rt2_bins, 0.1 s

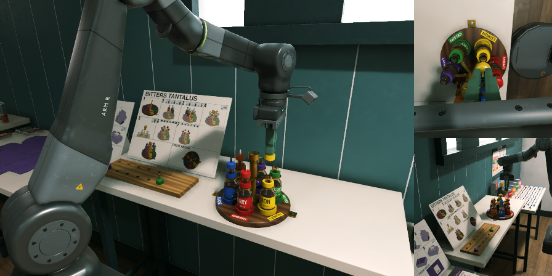R 526 -240 205, 0 0 -100, -100 -7 0, 5. Base. Camera -147 -441 494, 81 47 -35, 49 -87 -2

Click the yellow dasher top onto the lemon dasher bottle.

0 127 128 121 125 128 128 255 128 128 128
